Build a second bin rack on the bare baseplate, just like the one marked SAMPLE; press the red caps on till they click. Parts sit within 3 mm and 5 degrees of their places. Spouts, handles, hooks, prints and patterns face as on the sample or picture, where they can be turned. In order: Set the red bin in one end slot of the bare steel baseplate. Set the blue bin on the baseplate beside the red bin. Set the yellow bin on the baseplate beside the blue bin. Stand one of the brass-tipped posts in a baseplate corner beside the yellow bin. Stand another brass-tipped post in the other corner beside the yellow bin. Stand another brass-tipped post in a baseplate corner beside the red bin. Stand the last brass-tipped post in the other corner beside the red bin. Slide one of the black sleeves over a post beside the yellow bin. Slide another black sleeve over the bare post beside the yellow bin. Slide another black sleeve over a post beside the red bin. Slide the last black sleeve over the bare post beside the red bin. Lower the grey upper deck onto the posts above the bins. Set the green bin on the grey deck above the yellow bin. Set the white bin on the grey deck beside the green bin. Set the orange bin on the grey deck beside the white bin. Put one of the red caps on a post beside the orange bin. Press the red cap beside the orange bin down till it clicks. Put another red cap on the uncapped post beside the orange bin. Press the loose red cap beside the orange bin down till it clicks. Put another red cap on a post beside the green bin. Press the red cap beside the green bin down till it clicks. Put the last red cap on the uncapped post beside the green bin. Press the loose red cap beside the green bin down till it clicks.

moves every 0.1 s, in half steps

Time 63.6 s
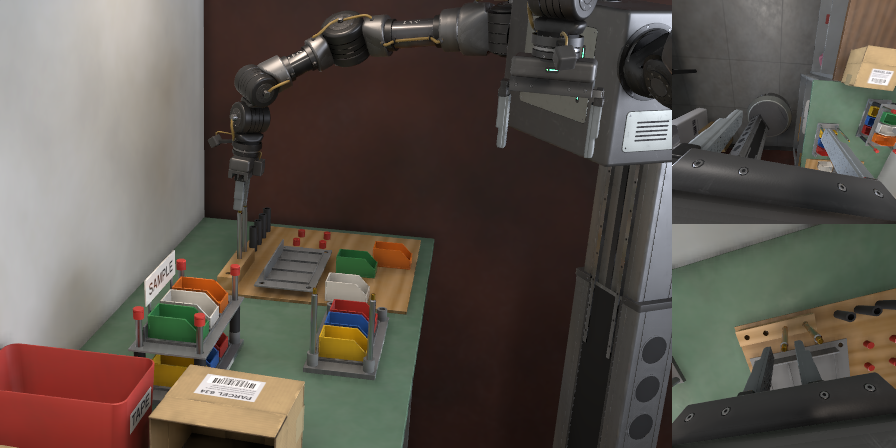C519 R450673758490599502517500599030e509572769 L576581557500600500405500533110e634502536

R500558500501500502500
R500554500
R500538500
R500518500
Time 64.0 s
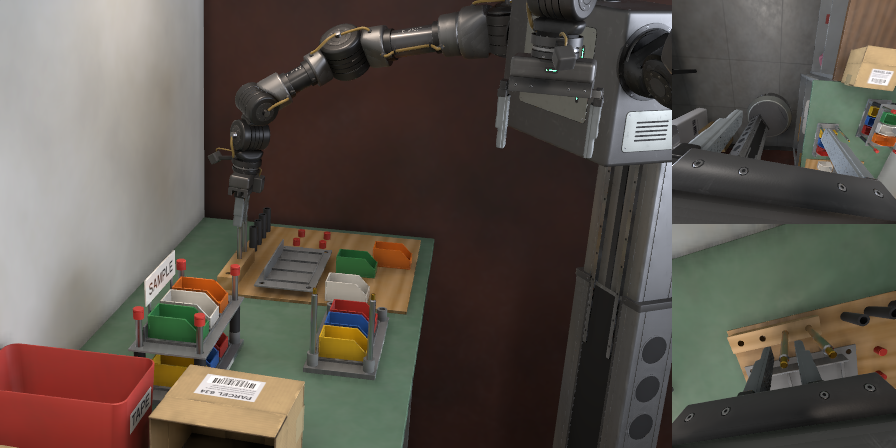C519 R450682757490599502517500599030e509579765 L576581557500600500405500533110e634502536

hold
hold
R500500500500500500470
hold
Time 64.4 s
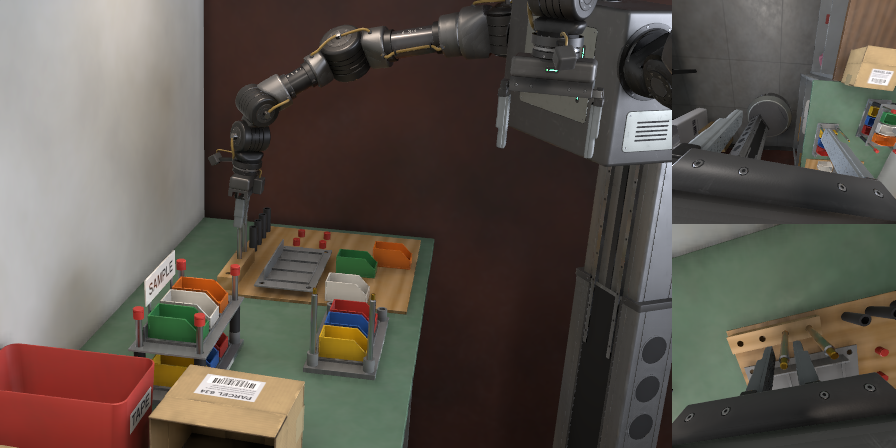C519 R450683757489599502517500599019e509580765 L576581557500600500405500533110e634502536

hold
hold
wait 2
R500480500
R500460500
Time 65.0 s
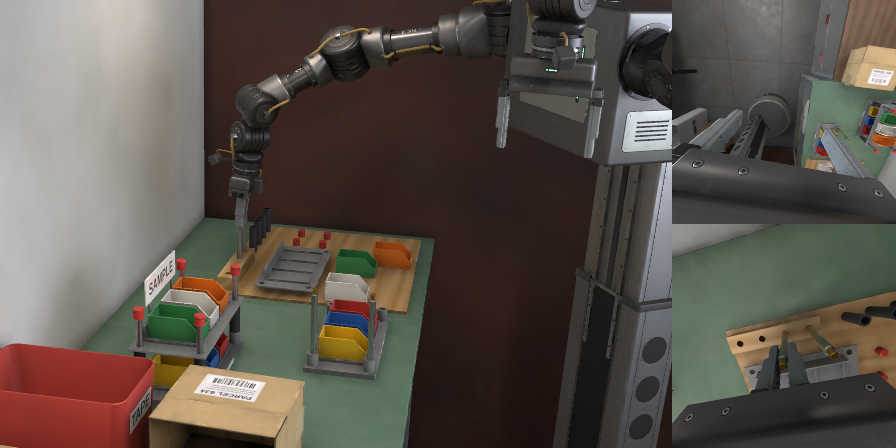C519 R451682757490599502516500599011e509579765 L576581557500600500405500533110e634502536

R498436501
R505428497
R528436473500496500500
R553456446500492500500
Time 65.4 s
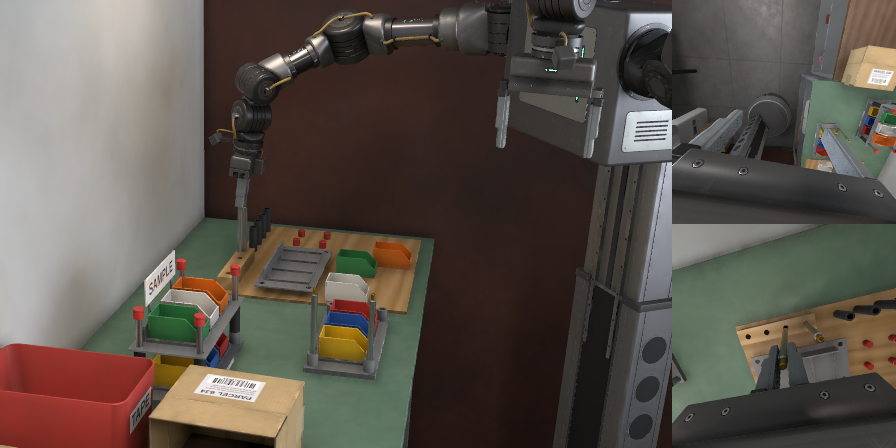C519 R452669756489599502516500599011e510570772 L576581557500600500405500533110e634502536

R571478427500490500500e511474529
R576492420499490498500e504484512
R581502417499488498500
R581504417499488498500
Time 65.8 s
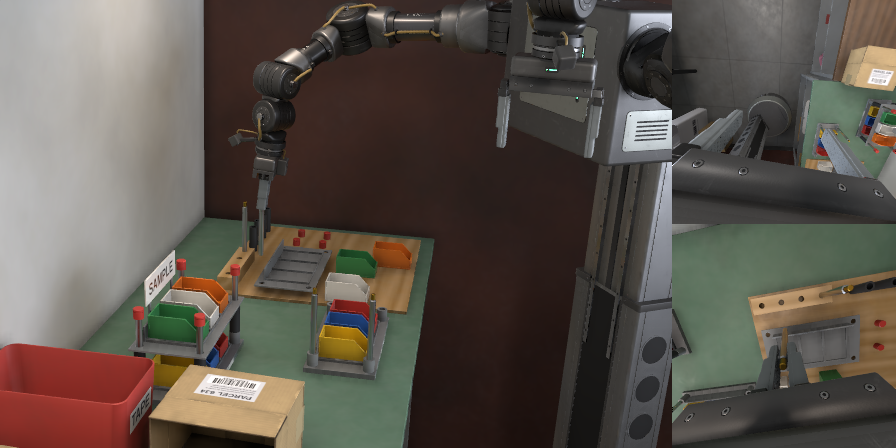C519 R466667740489599501509500600011e512566776 L576581557500600500405500533110e634502536

R581504417500488500500
R581504417500488500500
R582504419499488498500
R581504417499488498500
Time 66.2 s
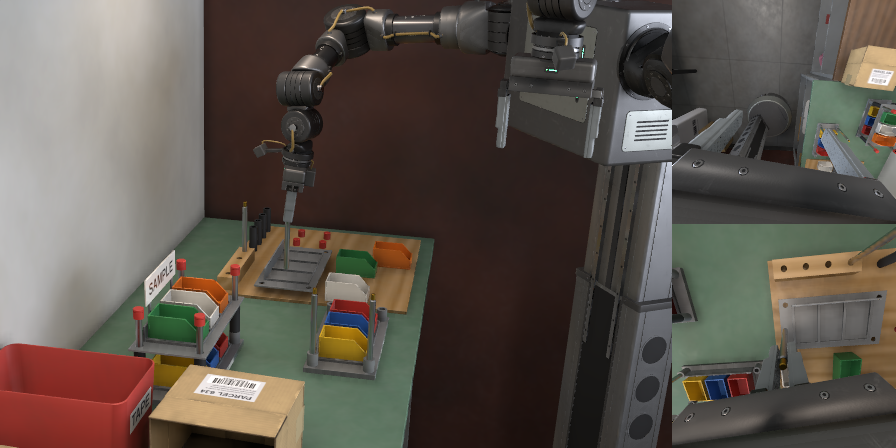C519 R482668724489599500500500600011e510568772 L576581557500600500405500533110e634502536

R581504417500490500500e481508448
R581506417502490499500e478510433
R581508420502488499500e479510427
R576510423499488498500
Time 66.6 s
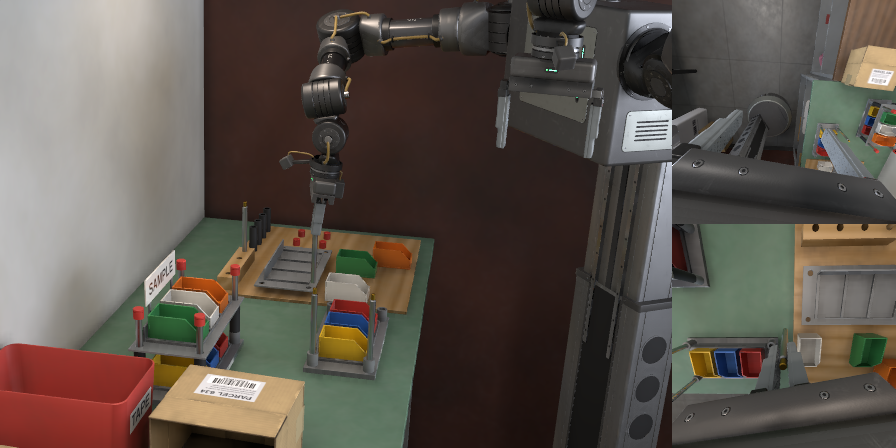C519 R498669707489599500493499600011e506571760 L576581557500600500405500533110e634502536

R558514440500492500500
R537518462500496500500
R519514482
hold
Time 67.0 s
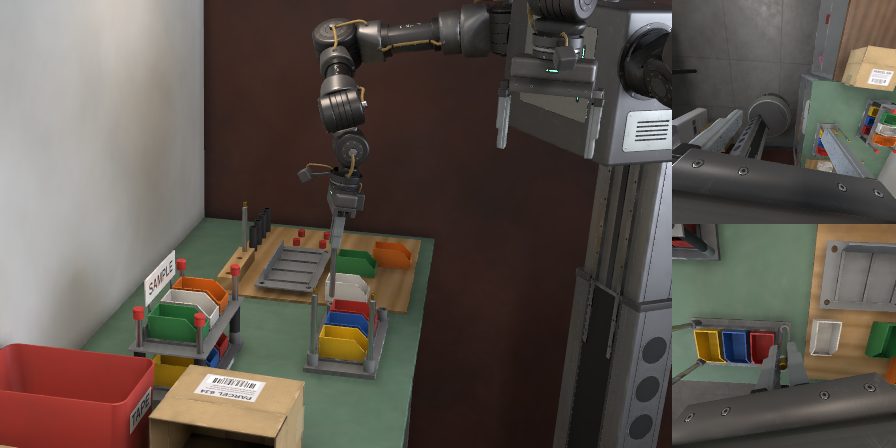C519 R507672697489599500489499599011e504574751 L576581556500600500405500533110e634502536

hold
hold
hold
R500508500
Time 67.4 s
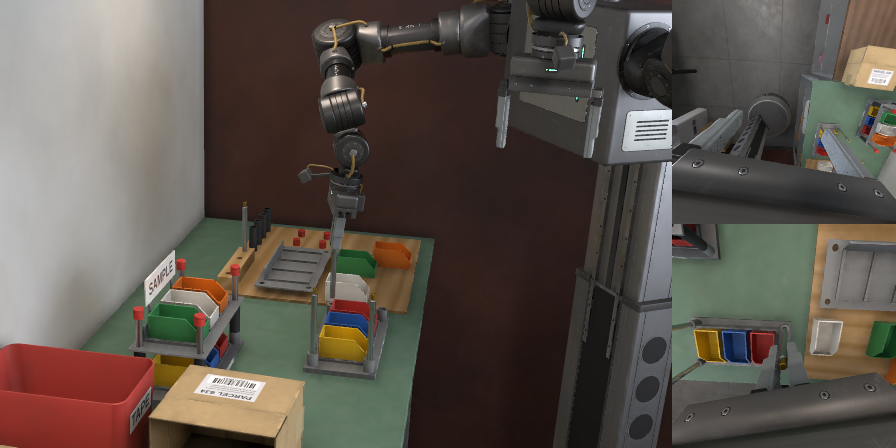C519 R507672698489599499489499599011e504574751 L576581557500600500405500533110e634502536

R500520500
R501534502499500498500
R501538502
R501538502
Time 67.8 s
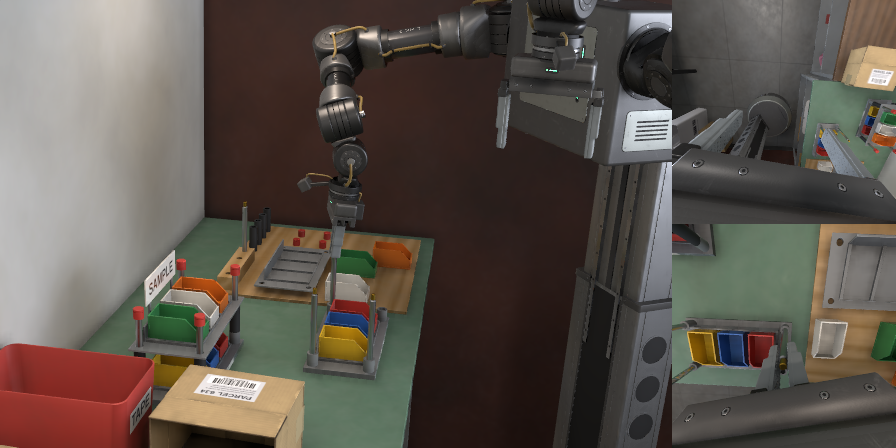C519 R507678698490599499489500599011e505578751 L576581557500600500405500533110e634502536

R501530502
R500518500
hold
hold
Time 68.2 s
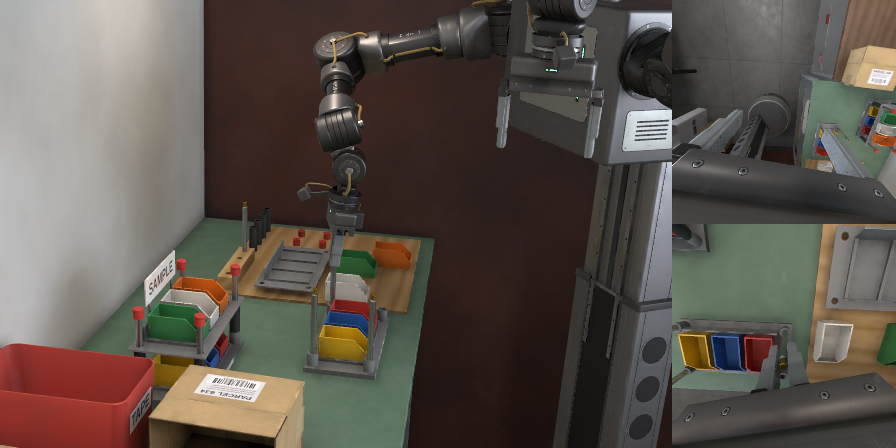C519 R507682698490599499489500599011e506581750 L576581557500600500405500533110e634502536

hold
hold
R500500500498500501515
hold
hold
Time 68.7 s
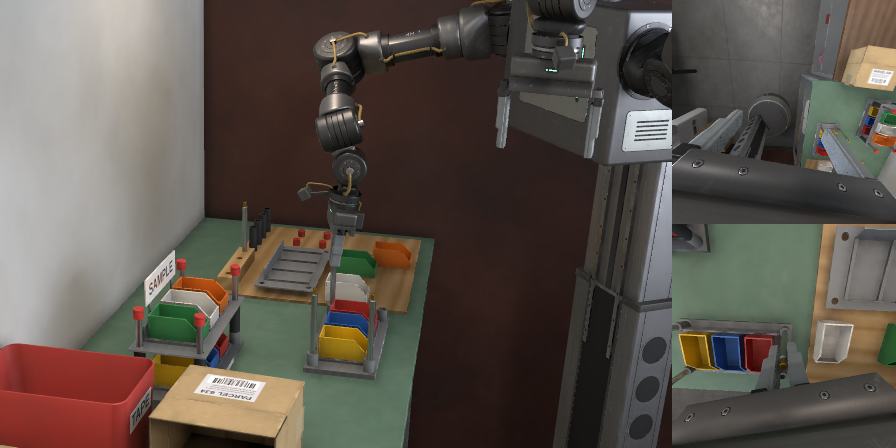C519 R507682698489599498489500599014e506581751 L576581557500600500405500533110e634502536

hold
hold
hold
hold
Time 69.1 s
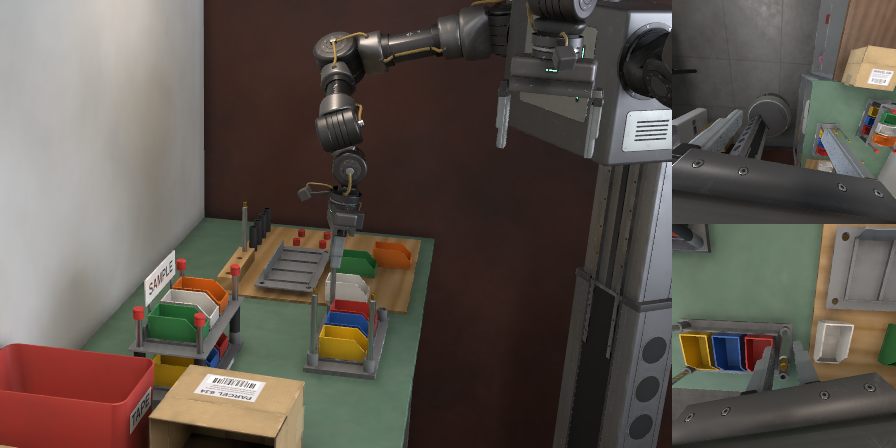C519 R507682698489599498489500599026e506581751 L576581557500600500405500533110e634502536

hold
hold
hold
hold
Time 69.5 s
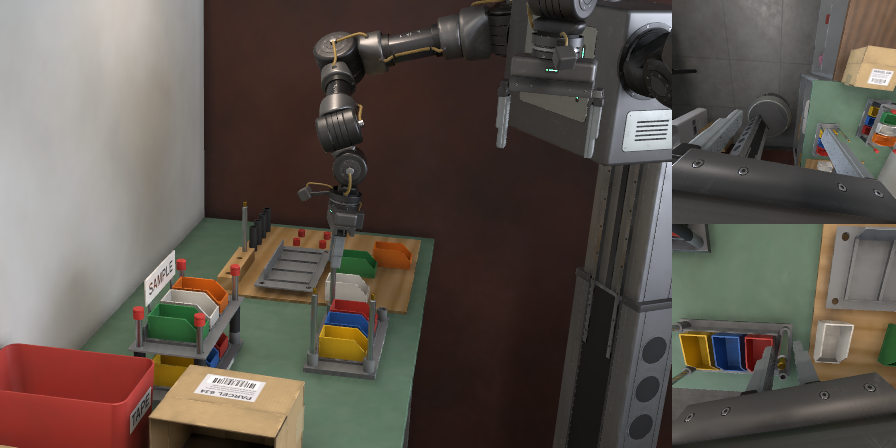C519 R507682698489599498489500599026e506581751 L576581557500600500405500533110e634502536

hold
hold
R500482500
R500462500
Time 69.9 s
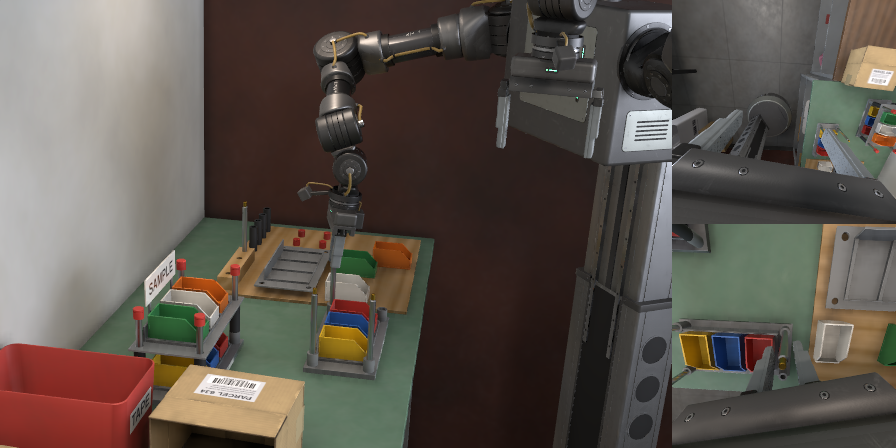C519 R507681698489599498489500599026e506581751 L576581557500600500405500533110e634502536

R500434500
R498420504502500499504
R481422525502502499500
R460440552500508500500e506448557
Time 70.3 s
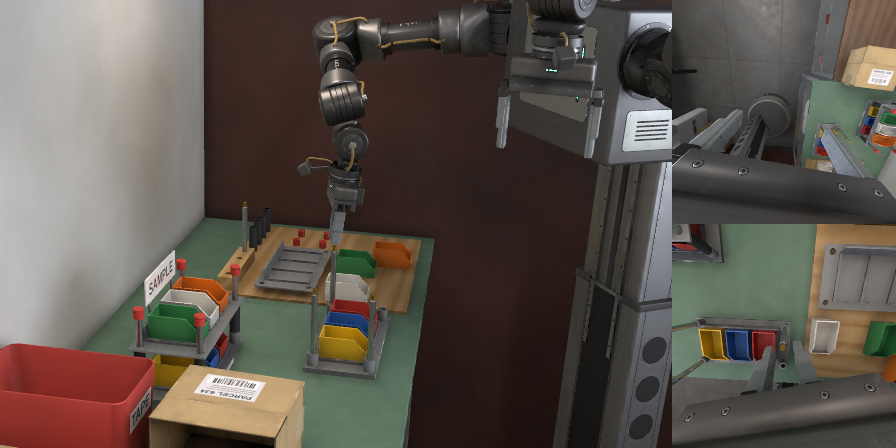C519 R505667699489599499489500599030e504571754 L576581556500600500405500533110e634502536

R444468573500512500500e514464573
R434492584500512500500e521482576
R431506590500512500500e524490573
R432508588500512500500
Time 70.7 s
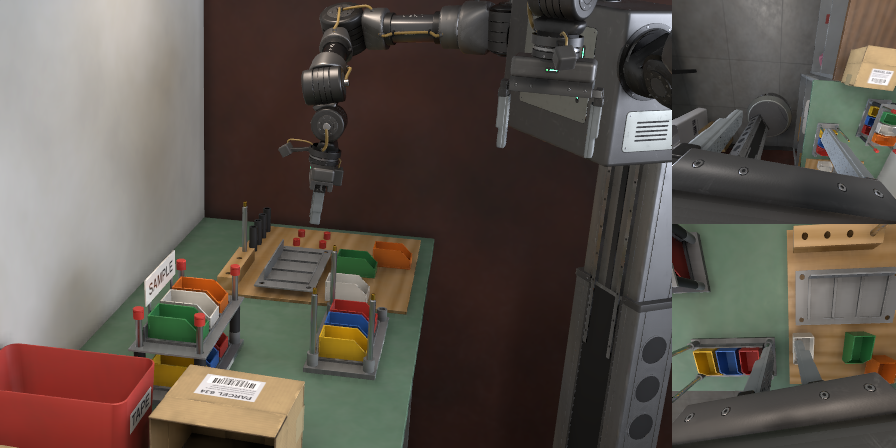C519 R494663715489599499497500600030e508566769 L576581557500600500405500533110e634502536

R431508587500514500500
R431508587500514500500
R431510587500512500500
R432510588500512500500
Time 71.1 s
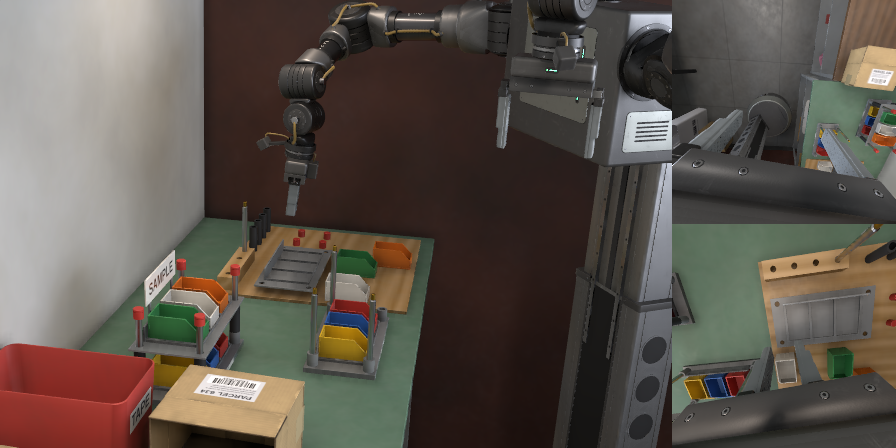C519 R480665733490599500506500600030e513566779 L576581556500600500405500533110e634502536

R432510588500512500500
R432508588501514502500
R431508587501514502500
R433508586501512502500e498504497
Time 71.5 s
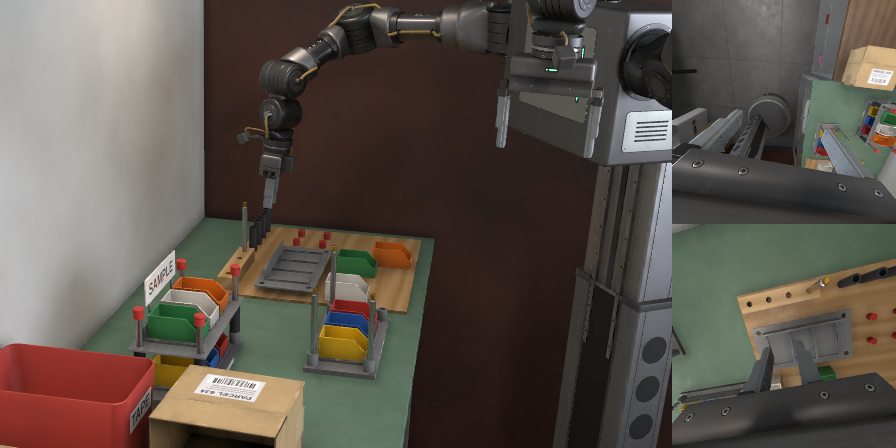C519 R467667751490599501515500599030e516567783 L576581557500600500405500533110e634502536

R433508586500512500500e489504484
R436508579500512500500
R448506565501510502500
R465504544501506502500
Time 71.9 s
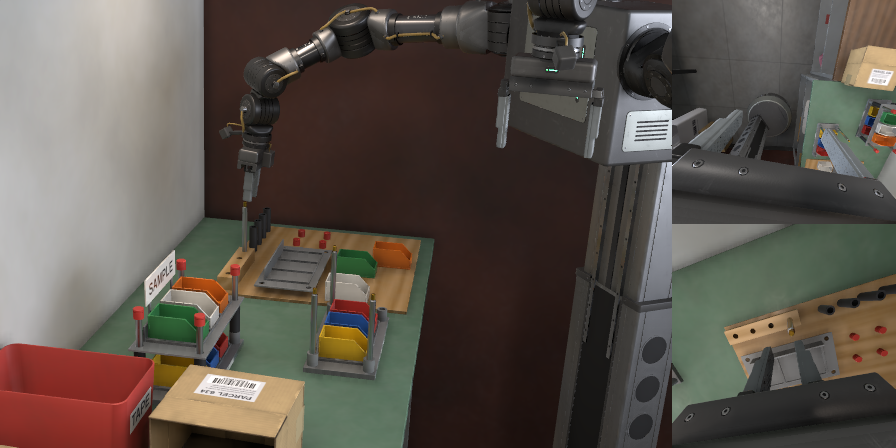C519 R455669767490599502523500597030e513569779 L576581557500600500405500533110e634502536

R482502523
hold
hold
hold
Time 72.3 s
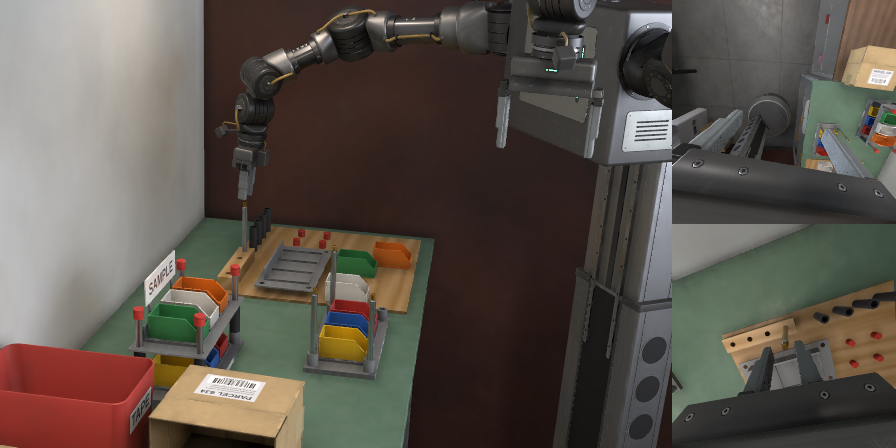C519 R452669770490599502524500597030e513570777 L576581557500600500405500533110e634502536

hold
R500516500500502500500
R501532502
R501550502
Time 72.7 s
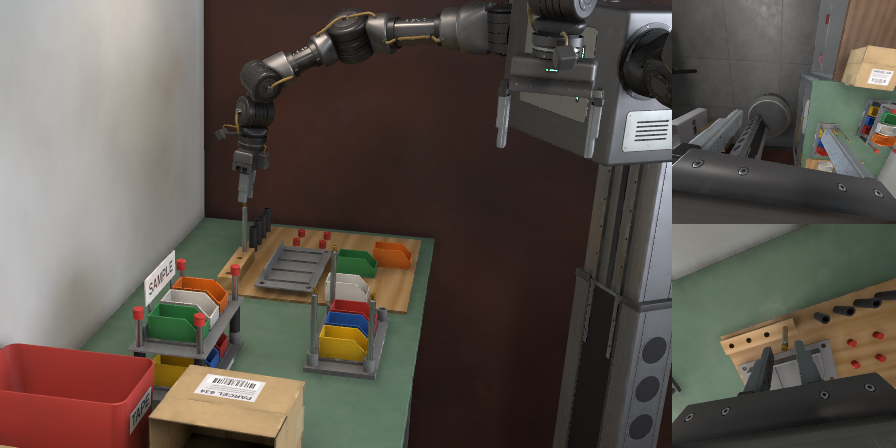C519 R452672770490599502525500597030e512572776 L576581557500600500405500533110e634502536

R500556500
R500552500
R500538500
R500520500
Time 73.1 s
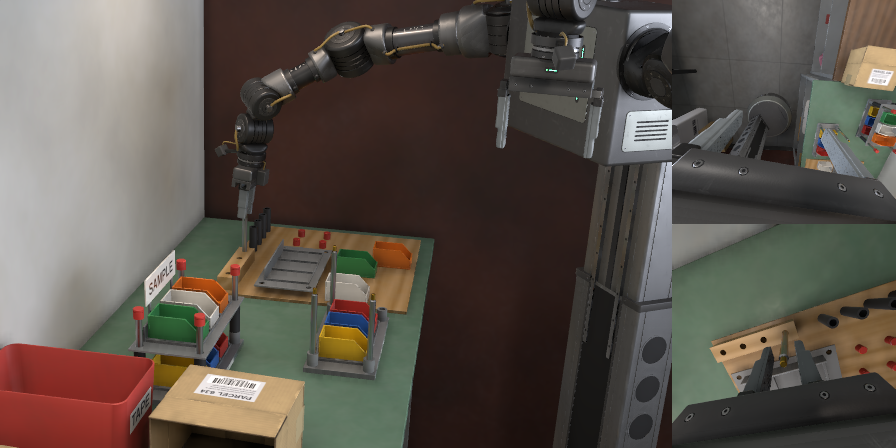C519 R452682770490599502525500597030e512579772 L576581557500600500405500533110e634502536

hold
hold
R500500500501500502470
R500500500
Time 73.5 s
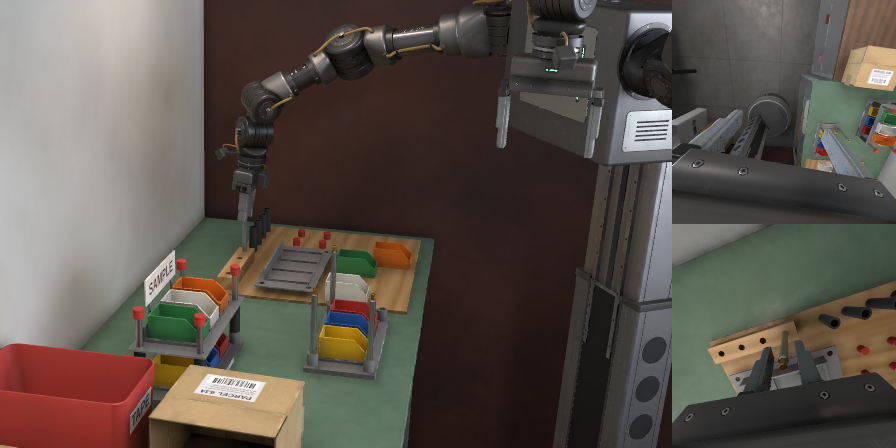C519 R452683770490599503525500597030e512580771 L576581557500600500405500533110e634502536

R500500500500500500500
hold
hold
hold
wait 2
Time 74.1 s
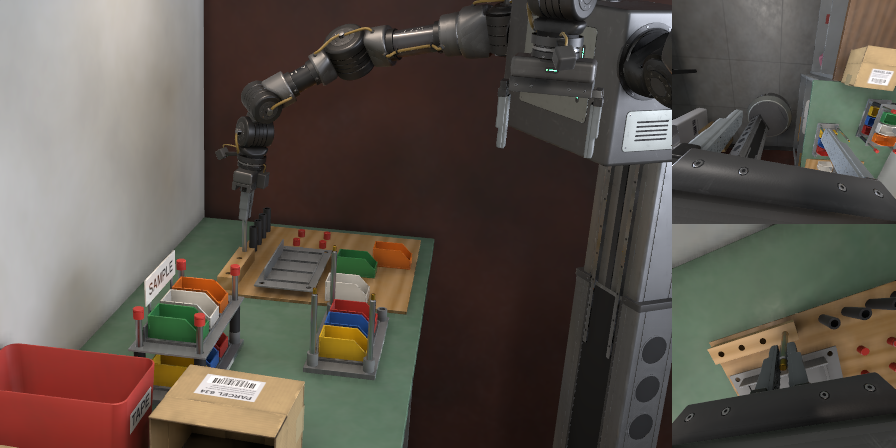C519 R452683770490599503525500597011e512580771 L576581557500600500405500533110e634502536

R500480500
R500456500
R500430500
R508420494
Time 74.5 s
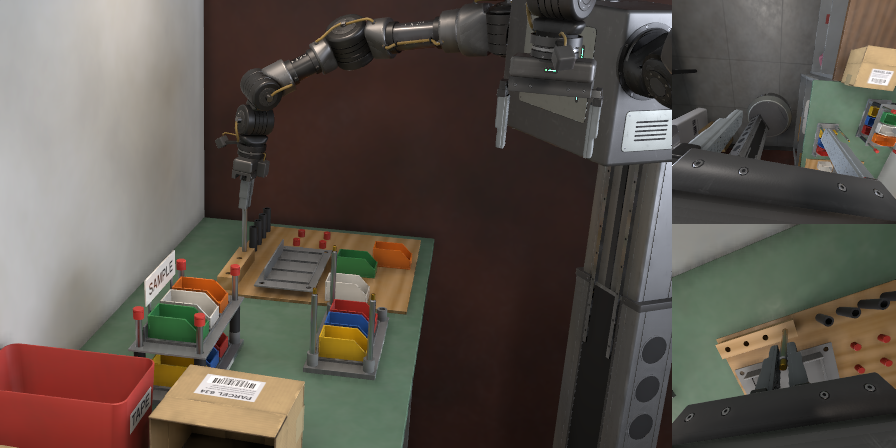C519 R452673770490599503525500597011e512574775 L576581557500600500405500533110e634502536

R534434469500494500500
R567460442500486500500
R586482423500482500500
R591492417499482498500e514484527
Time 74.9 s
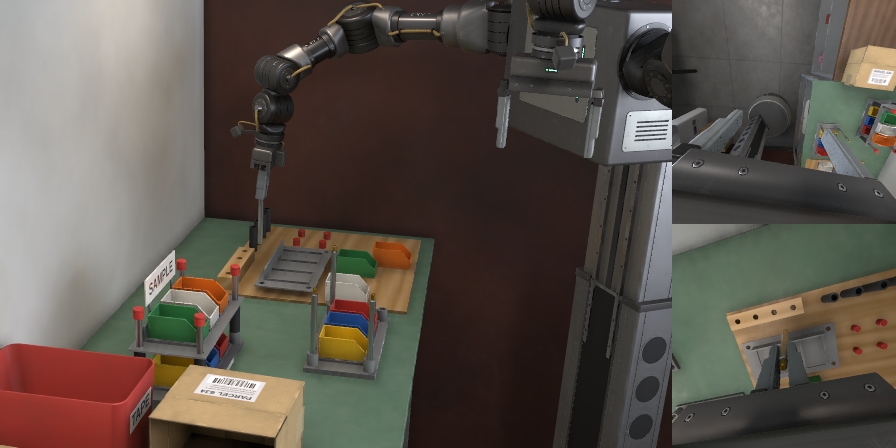C519 R465666758489599502516500599011e517567785 L576581557500600500405500533110e634502536

R591498417499484498500
R593500416499484498500
R590500416499482498500
R589500418499482498500
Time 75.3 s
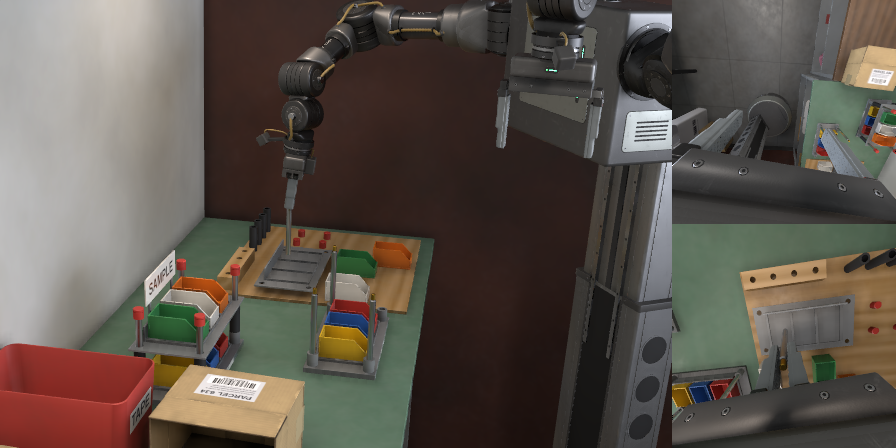C519 R483666741489599501504500600011e518566786 L576581557500600500405500533110e634502536

R591500417499482498500
R589500418499482498500e478502462
R591500417500482500500e473506451
R591498417500482500500e471510440
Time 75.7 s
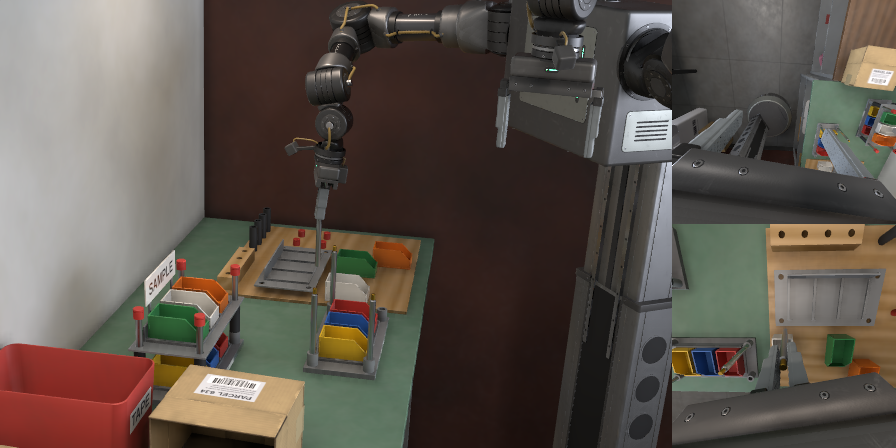C519 R500666725488599499492500600011e514567780 L576581557500600500405500533110e634502536

R593500416502482499500e465514429
R590498416499482498500
R591500417499482498500
R589502421500484500500
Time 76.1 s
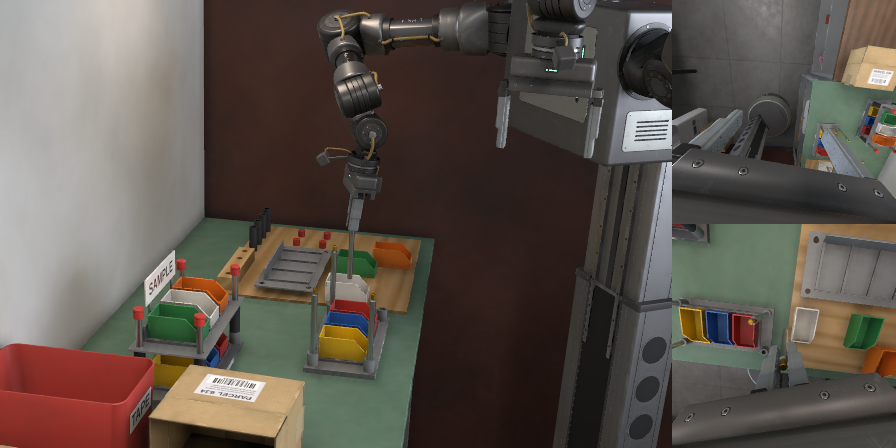C519 R518666708489599497480500598011e507570764 L576581557500600500405500533110e634502536

R588508420500484500500e476522371
R584516425500484500500e482512362
R563526444502488499500e491514389
R538532467502492499500e500522434
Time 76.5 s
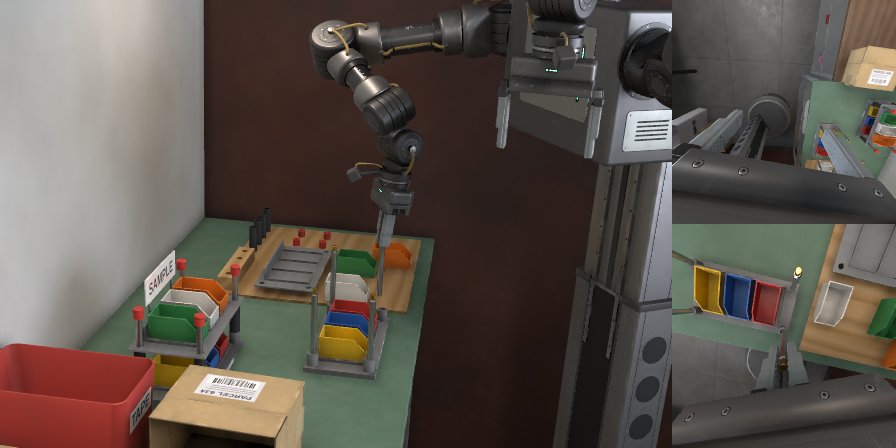C519 R532670694489599498471499596011e503574738 L576581556500600500405500533110e634502536

R515524487
hold
R499500503
hold
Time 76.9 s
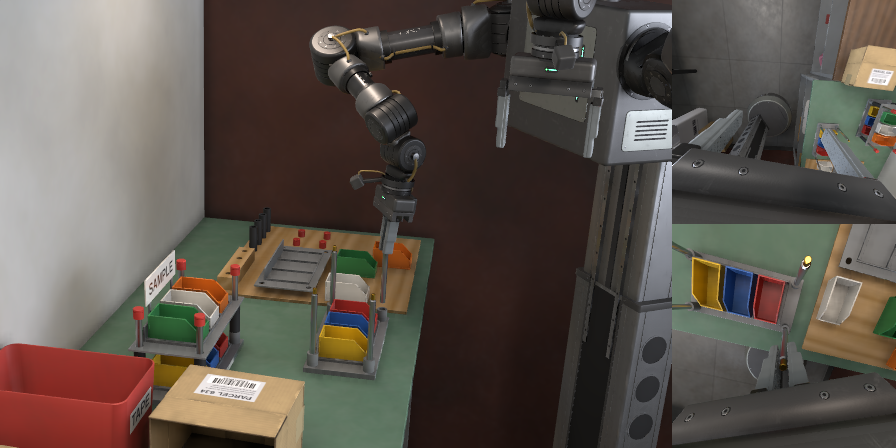C519 R534672693490599497470500595011e503577735 L576580557500600500405500533110e634502536

hold
hold
R500510500
R501522502
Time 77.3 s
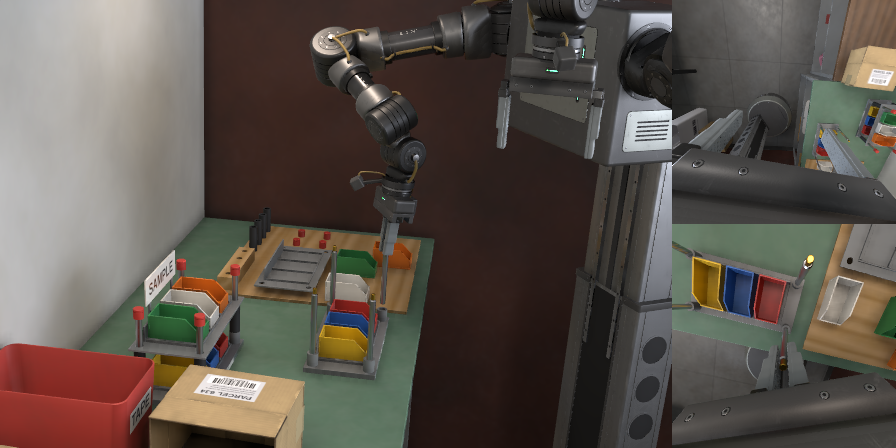C519 R534673693490599497470499595011e503577735 L576581556500600500405500533110e634502536

R502534503
R501536502
R500536500
R500530500498500501500
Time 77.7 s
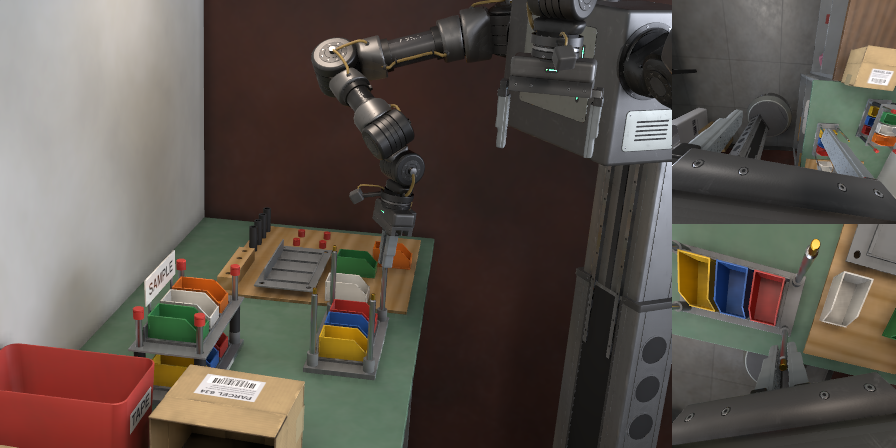C519 R534681693490599497470499595011e505583736 L576581557500600500405500533110e634502536

R500518500
hold
hold
hold
hold
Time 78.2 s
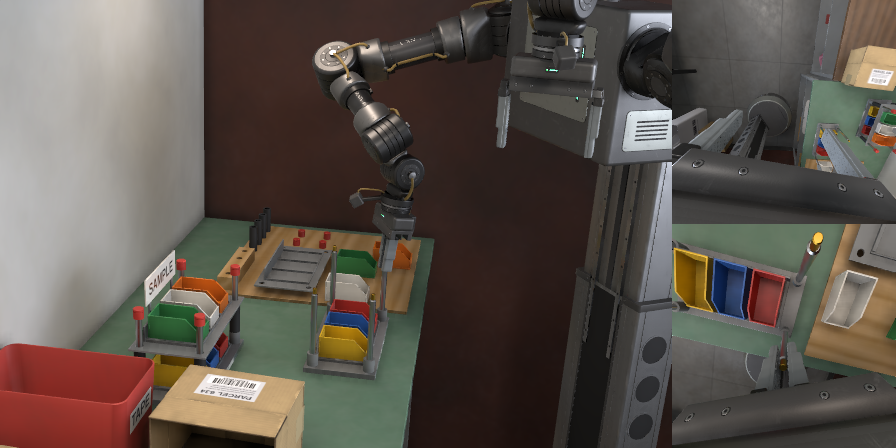C519 R534682693489599497470500595011e505585737 L576581557500600500405500533110e634502536

R500502500500500500515
hold
hold
hold
hold
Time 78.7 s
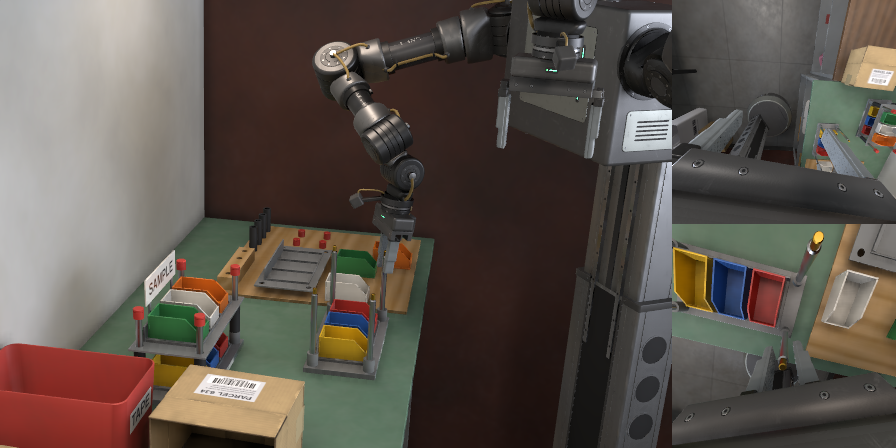C519 R534682693489599497470500595026e505585737 L576581557500600500405500533110e634502536

hold
hold
hold
hold
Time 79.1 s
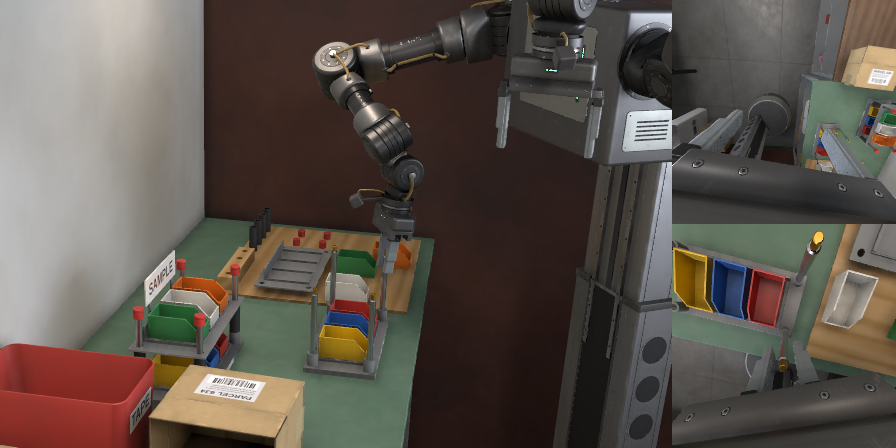C519 R534682693489599497470500595026e505585738 L576581557500600500405500533110e634502536

hold
R500478500
R502454499
R501426497
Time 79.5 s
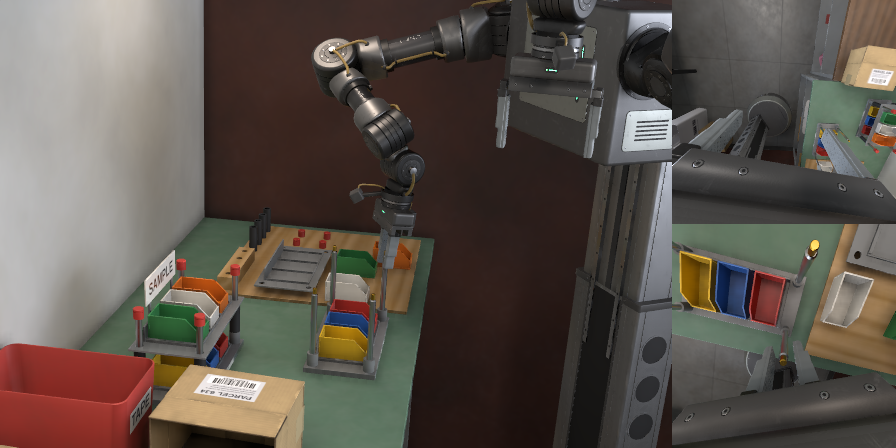C519 R534678693489599496470500595026e504582737 L576581557500600500405500533110e634502536

R498412504502500499512e483424490
R484412526500506500500e486416522
R470426555499512503500
R456462584499516506500
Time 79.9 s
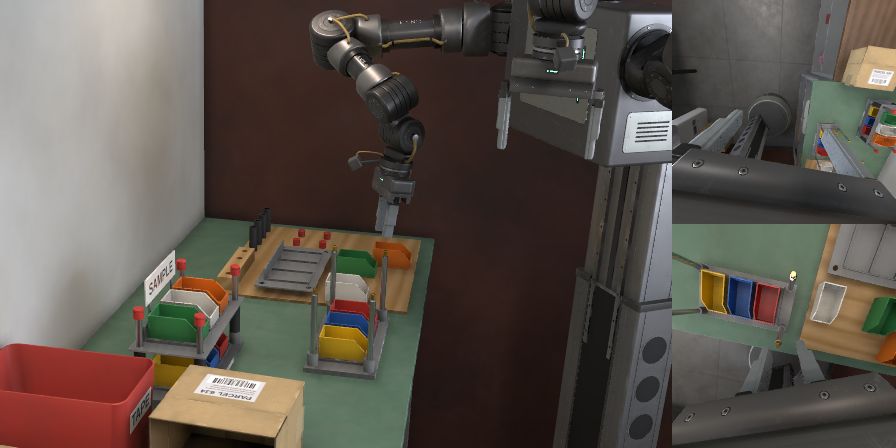C519 R531661698488599497473500596038e502567741 L576581556500600500405500533110e634502536

R445494599499518506500
R442518606499520506500
R442526606499522506500
R443528603499522506500e556506637
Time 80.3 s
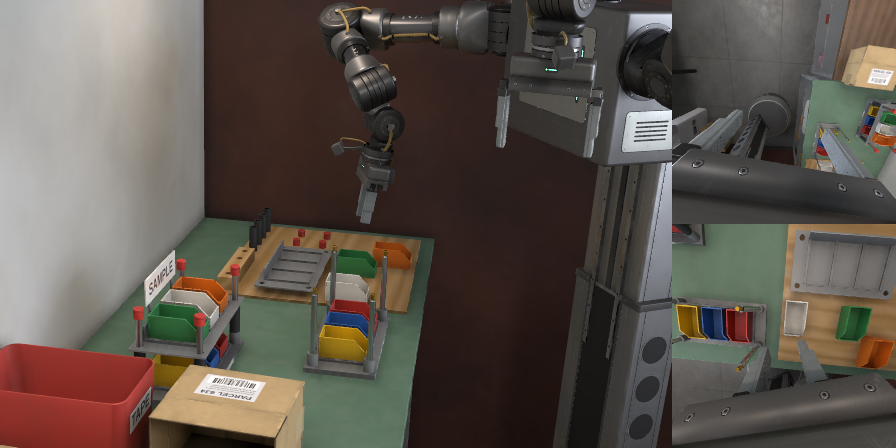C519 R520663718484599498487500599038e509567770 L576581557500600500405500533110e634502536

R444524602499520506500e563500622
R444524602500520507500e564498609
R445526604500520507500
R443526603500520507500
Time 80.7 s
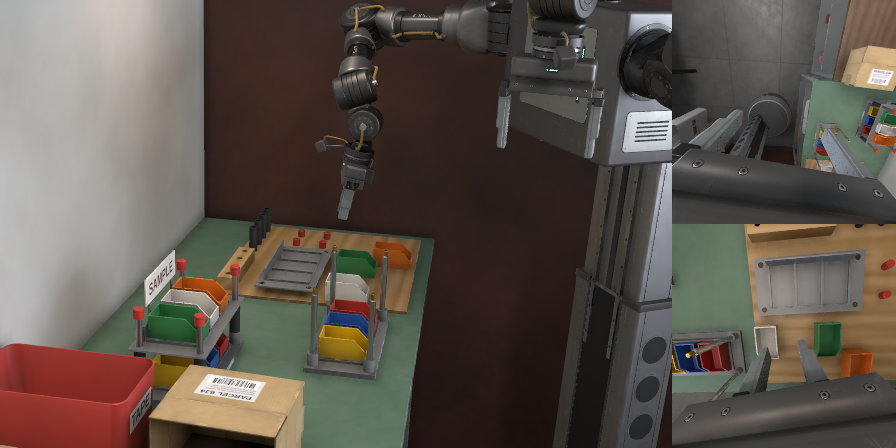C519 R510668739480598500501500600038e522567792 L576580556500600500405500533110e634502536

R442528606500520507500
R443526603500520507500
R444524602502520506500
R444524602502522506500
